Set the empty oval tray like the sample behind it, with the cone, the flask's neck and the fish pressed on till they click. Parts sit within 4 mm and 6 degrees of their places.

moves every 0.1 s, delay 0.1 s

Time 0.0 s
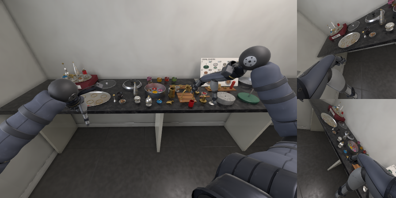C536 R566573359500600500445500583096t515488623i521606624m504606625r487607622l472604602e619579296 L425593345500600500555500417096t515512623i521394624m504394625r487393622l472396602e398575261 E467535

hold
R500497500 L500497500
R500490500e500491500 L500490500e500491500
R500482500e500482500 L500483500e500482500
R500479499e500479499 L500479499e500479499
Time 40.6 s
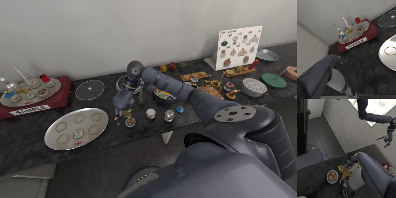C553 R473620320500600500438500421036t515521624i523573626m506571625r490542556l478542551e556602331 L337608271500600500557500418096t515512623i523394624m506394625r490460566l478461560e385596189 E466552

R487499483500481500500
R487500483500482500500
R487500482500482500500e476492506
R487500482500482500500e476490507
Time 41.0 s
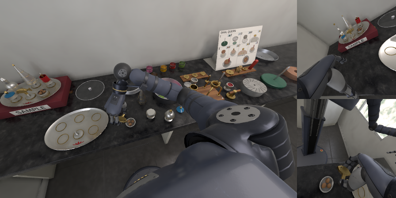C553 R467620313500600500463500407036t515521624i523573626m506571625r490542556l478542551e544602332 L337608271500600500557500418096t515512623i523394624m506394625r490460566l478461560e385596189 E466552

R487499483500481500500e475488506
R487500483500481500500e475487505
R487504484500482500500e477485506
R491520488499483500500e483492502
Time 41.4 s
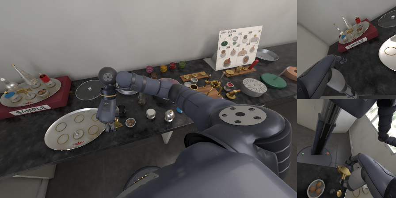C553 R461621304501600500494501400036t515521624i523573626m506571625r490542556l478542551e531595335 L337609271500600500557500418096t515512623i523394624m506394625r490460566l478461560e385596189 E466552

R494536493499485501500e489503496
R498545497500487501500
R500546499500490500500
R501540500500493500500
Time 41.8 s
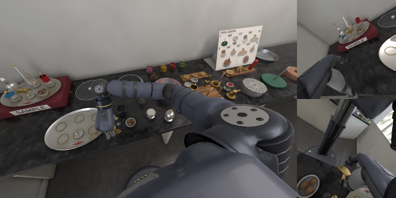C553 R459633302500600500513500401036t515521624i523573626m506571625r490542556l478542551e528597334 L337608271500600500557500418096t515512623i523394624m506394625r490460566l478461560e385596189 E466552

R500530500500495500500
R500518500
R500510500t500511498r499501500
hold
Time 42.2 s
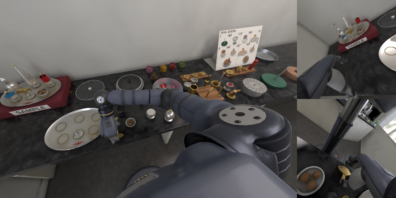C553 R459647302501600500521500402036t515521624i523573626m506571625r490542556l478542551e527601330 L337608271500600500557500418096t515512623i523394624m506394625r490460566l478461560e385596189 E466552

hold
hold
hold
Re500509492
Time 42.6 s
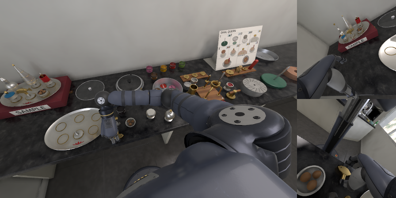C553 R459648302501600500521500402036t515520624i523573626m506571625r489543556l478542551e527601330 L337608271500600500557500418096t515512623i523394624m506394625r490460566l478461560e385596189 E466552

Re499518484
Re498522480
Re497521479
R500500499501499500500e495520478
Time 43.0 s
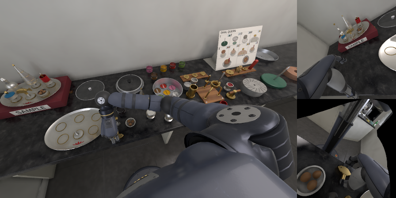C553 R459648302500600499521499402036t515520624i523573626m506571625r489543556l478542551e527607325 L337608271500600500557500418096t515512623i523394624m506394625r490460566l478461560e385596189 E466552

Re495516481
hold
hold
hold
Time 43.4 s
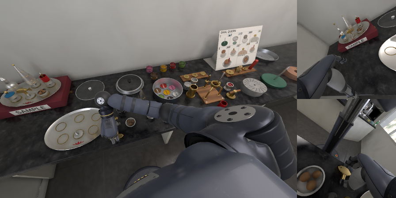C553 R459648302500600500522500402036t515520624i523572626m506571625r489543556l478542551e525614317 L337608271500600500557500418096t515512623i523394624m506394625r490460566l478461560e385596189 E466552

Rt500506499i500497499m500497499 Lt500495501i500505501m500505500
Rt500501500i500499500m500499500e502497504
Rt500499500i500501500m500501500 Lt500496501m500504500
R500499501t500498500i500503500m500503500e503493508 Lm500502500
R500490501t500497500i500504500m500504500e503489512
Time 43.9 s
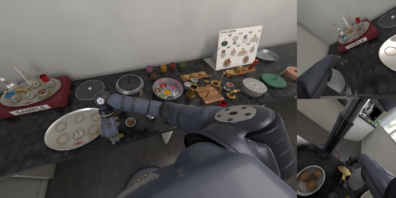C553 R459648302500600500522500402039t514518624i524574626m506572626r489543556l478542551e525613319 L337608271500600500557500418093t515507624i523400625m506399625r490460566l478461560e385596189 E466552

R501479501500501500500t500493500i500507500m500508500r500499502l500499501e502485516
R500465499500503500500t500489500i500511500m500513500r500497503l500498504e501483518
R500455499500506500500t501492500r500498506l501497504e499484515
R500448500499507500500r500499505l501499505
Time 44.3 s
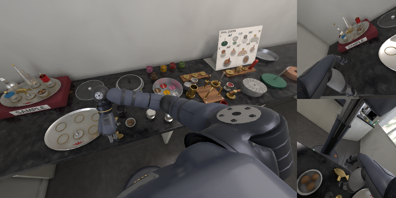C553 R459637302500600501519501402059t514510624i524584626m506583626r490541559l478540553e526607325 L337608271500600500557500418093t515507624i523400625m506400625r490460566l478461560e385596189 E466552

R501448501499507500500r501499504
R506452507500509500500r501499503l500500503
R513459515500512500500r500500502
R522475525500516500500r500500502l500500502
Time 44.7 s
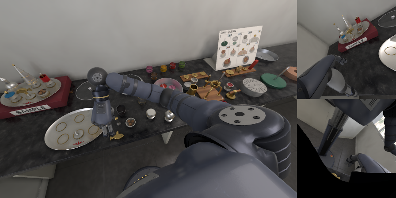C552 R461615304500600501506501400064t515507624i524586625m506587625r491539564l478539558e525601330 L337609271500600500557500418093t515507624i523400625m506400625r490460566l478461560e385596190 E466552

R528492533500518499500
R532500537499518499500r500500501l501500501
R532500537500518500500
R531500536500519500500
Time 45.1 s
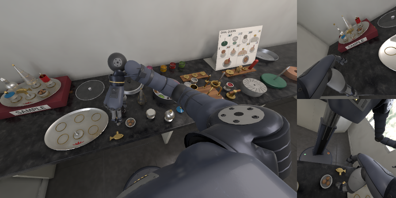C553 R472611318500600500480500402064t515507624i524586625m506587625r490540566l479539559e539599334 L337608271500600500557500418093t515507624i523400625m506400625r490460566l478461560e385596189 E466552

R531500536500518500500
R531501536500518500500
R531501536500518500500 L501500501
R532500536500518500500 L507500504500503501500
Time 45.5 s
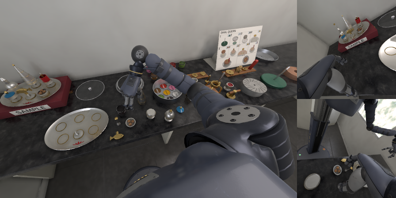C553 R487611336500600500451499413064t515507624i524586625m506587625r490540566l479539559e562596334 L337608271500600500557500418093t515507624i523400625m506400625r490460566l478461560e385596189 E466552

R532500535501518500500 L515500508500507502500
R533500532501519499500 L525500512500512502500
R535500528500519499500 L533499516500515502500
R536500526500518500500 L537500518500517503500
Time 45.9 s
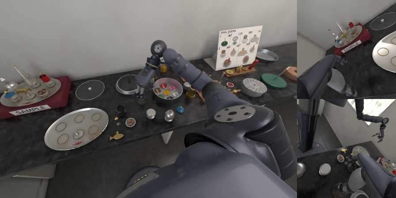C553 R499611348500600500431500428064t515507624i524586625m506587625r490540566l479539559e574593333 L345608276498600501546502411093t515507624i523400625m506400625r490460566l478461560e385597190 E466552

R537500525500518500500 L538500519500518503500
R537500524500518500500 L539500519500518503500
R537500524500518500500 L539500518500518503500
R537500524501518500500 L538500516500518503500
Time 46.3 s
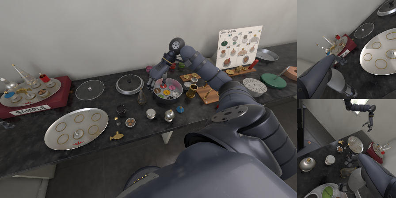C553 R517611361500600500412500452064t515507624i524586625m506587625r490540566l479539559e592586326 L363608285492600502517503402093t515507624i523400625m506400625r490460566l478461560e386600193 E466552

R536500524500519500500 L538500515500517503500
R536500524500519499500 L540500514500517503500
R537500524500518499500 L540500513501518503500
R538500523500518500500 L539500512501518503500
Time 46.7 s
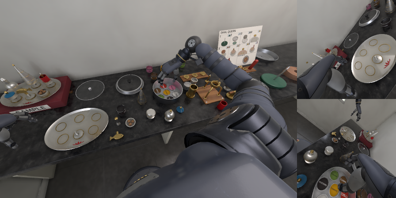C553 R533611371500600500402500478064t515507624i524586625m506587625r490540566l479539559e603578320 L380608291488599505491503401093t515507624i523400625m506400625r490460566l478461560e387601198 E466552

R539500520501518500500e516492485 L539500511501518502500e505507514
R540500517501518500500 L540500509501518502500
R541500514500518499500 L541500508501518503500
R542500513500519499500 L540500508501517503500
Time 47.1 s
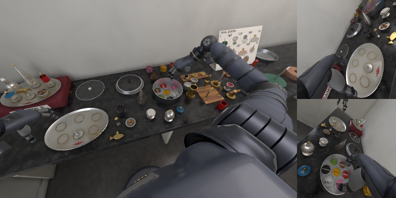C553 R548611379499600500400499502064t515507624i524586625m506587625r490540566l479539559e608577314 L395609296486599509467504406093t515507624i523400625m506400625r490460566l478461560e389603202 E466552

R542500513500519500500 L540500507502517502500
R542500512500518500500 L541500505502518502500
R542500512500518499500 L541500504502518502500
R542500512500518499500 L541501503503518501500
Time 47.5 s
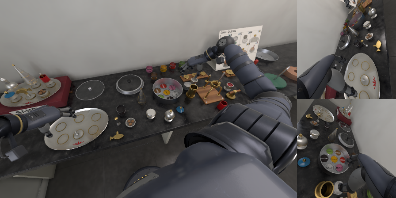C553 R566611384499600500404499530064t515507624i524586625m506587625r490540566l479539559e611581308 L412609299485598515444504418093t515507624i523400625m506400625r490460566l478461560e390605208 E466552

R542500512500518499500 L540503502503518501500
R542499512500518499500 L539508501503518501500
R542500512500518500500 L538515500503517501500e513512508
R543500509500519500500 L537522499503517501500e515515503
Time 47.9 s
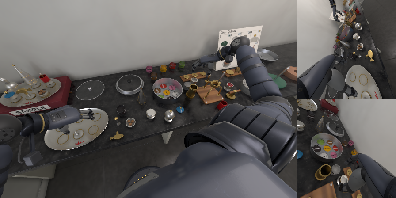C553 R587611390499600500418500557064t515507624i524586625m506587625r490540566l479539559e612584304 L432612300488596524422506438093t515507624i523400625m506400625r490460566l478461560e395609214 E466552

R545500505500519499500 L537527498503518502500
R547499502500518499500 L536533497503518502500
R547499501500518499500e504498493 L535536497502517501500
R547500501500518499500e504497493 L532536497502516501500
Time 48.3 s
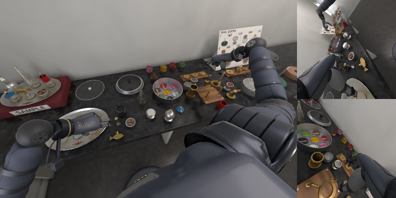C553 R604611392499600500434500576064t515507624i524586625m506587625r490540566l479539559e613584302 L446623300492595530409505458093t515507624i523400625m506400625r490460566l478461560e399613214 E466552

R547500501500518499500e503497496 L528534498503515501500
R548500501500518499500e503495498 L521526498502511501500
R548500501500519500500 L513516499501507501500
R547500501500519500500 L506509499
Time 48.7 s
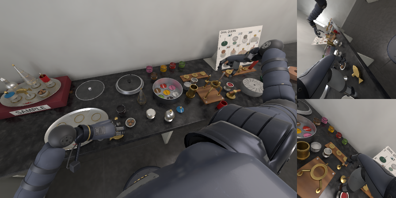C553 R625611393499600500458500591064t515507624i524586625m506587625r490540566l479539559e614583300 L457636299496594534403505477093t515507624i523400625m506400625r490460566l478461560e405618213 E466552

R546501500500518499500 L502504499500501500500
R543509501500517499500
R536521501500516499500 L500500500
R521534501500511499500
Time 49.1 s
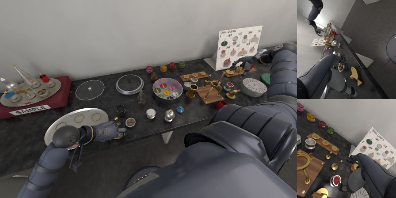C553 R646616393499600500486500599064t515507624i524586625m506587625r490540566l479539559e615579302 L458638299497594534402504478093t515507624i523400625m506400625r490460566l478461560e406619213 E466552

R508541501500506499500
R501534500500503499500
R499522500501502499500
R499511500
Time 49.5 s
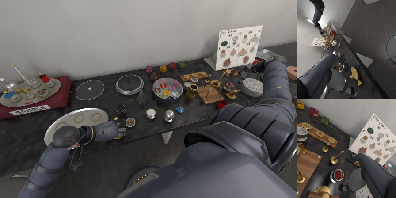C553 R648629393500600500492500600064t515507624i524586625m506587625r490540566l479539559e613583302 L458638299497594534402504478093t515507624i523400625m506400625r490460566l478461560e406619213 E466552

R499505500
R500501500500500500500
R500501500
hold
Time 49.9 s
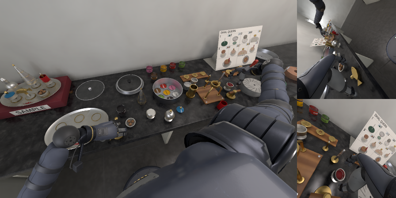C553 R648631393500600500493500600064t515507624i524586625m506587625r490540566l479539559e612585302 L458638299497594534402504478093t515507624i523400625m506400625r490460566l478461560e406619213 E466552

hold
L499506501501499500500
L498513502501498500500
L499518501500498500500
L499520500
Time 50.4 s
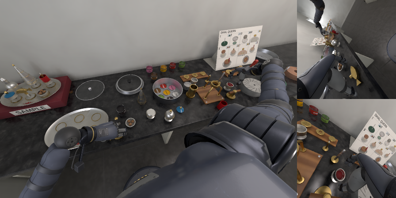C553 R648631393500600500493500600064t515507624i524586625m506587625r490540566l479539559e612585302 L458641300496594534403505477093t515507624i523400625m506400625r490460566l478461560e406619212 E466552

L500517500
L500511500
L500505500
hold
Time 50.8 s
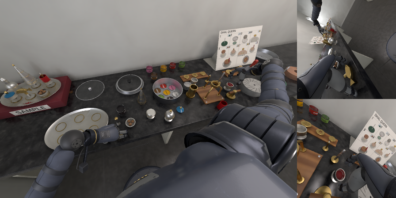C553 R648631393500600500493500600064t515507624i524586625m506587625r490540566l479539559e612585302 L457647300496594534403504476093t515507624i523400625m506400625r490460566l478461560e408620209 E466552

hold
hold
Lt500495500i500505500m500505500
hold
Lt500496500i501505500m500505500
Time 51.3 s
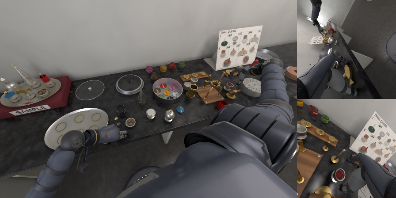C553 R648631393500600500493500600064t515507624i524586625m506587625r490540566l479539559e612585302 L457648300496594534403504476087t515505624i523403625m506402625r490460566l478461560e408620209 E466552

Lt500495500i501505500m500505500
Lt500495500i500505500m500505500
Lt500495500i500505500m500505500
Lt501495500i500505500m500505500
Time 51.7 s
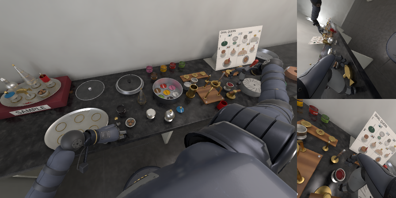C553 R648631393500600500493500600064t515507624i524586625m506587625r490540566l479539559e612585302 L457648300496594534403504476076t514500624i524409625m506409625r490460566l478461560e408620209 E466552

Lt501495500i500505500m500505500
Lt501495500i500505500m500505500
Lt501495500i500505500m500505500
Lt500498500i500501500m501500500
Lt501492500i499503500m500502499r500500499l501499499
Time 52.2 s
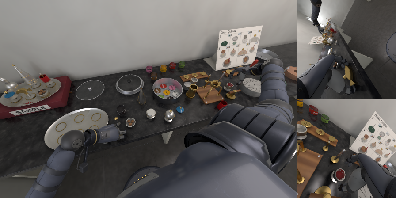C553 R648631393500600500493500600064t515507624i524586625m506587625r490540566l479539559e612585302 L457648300496594534403504476067t515496624i524414625m506415625r490460566l478461560e408620209 E466552

Lt501485500i499506500m500505499r500500497l501500497
Lt501480500i499509500m500508499l501500497
L500495500500499499500r500500497l501500497
L499486500t501481499i499511500m500509499r500500497l501500497
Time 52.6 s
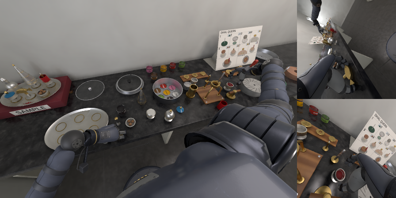C553 R648631393500600500493500600064t515507624i524586625m506587625r490540566l479539559e612585302 L457648300496594534403504476064t514493624i524414625m506415625r490460563l479461557e408620209 E466552

L496477501497497498500r500500497
L492473501492493496500m500509499r500500497l500500498
L489472502489490495500r500500497l500500498
L487472503488489494500e497495516
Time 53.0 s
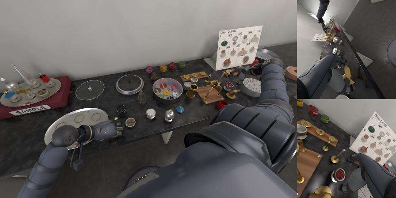C553 R648631393500600500493500600064t515507624i524586625m506587625r490540566l479539559e612585302 L455638300498596527405507468063t514493625i524414626m505416625r491460560l479461554e406619212 E466552

L486475503488488493500m501508499r499499498l500499498
L486479502488488493500
L485484502488488493500
L483490503488488493500i498511499r500499499l500499499
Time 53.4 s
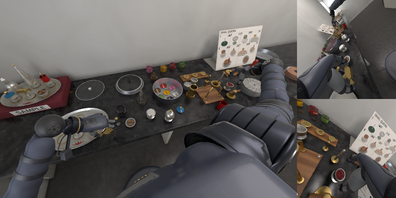C553 R648631393500600500493500600064t515507624i524586625m506587625r490540566l479539559e612585302 L449628300505599509413509451063t514493625i524415626m506416625r490459557l479460552e404616218 E466552

L482495503488488493500
L481498502489488493500
L481499502489488492500t502482499r500498499l500499500
L481500502489489492500
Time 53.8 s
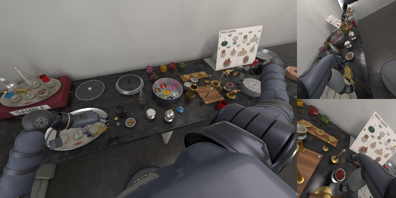C553 R648631393500600500493500600064t515507624i524586625m506587625r490540566l479539559e612585302 L442626300516599494425508435063t514493625i524415625m506416625r490459557l478459551e402614220 E466552

L480501502490489491500
L480501502491488490500
L481501501491488490500
L481501501492488490500
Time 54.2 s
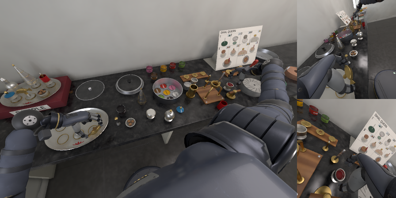C553 R648631393500600500493500600064t515507624i524586625m506587625r490540566l479539559e612585302 L434626301532593484438507422063t515493625i524415625m506416625r490457556l478458551e401614219 E466552

L480501501492488489500
L480501501493488488500
L481501501494488488500
L481501500494489488500
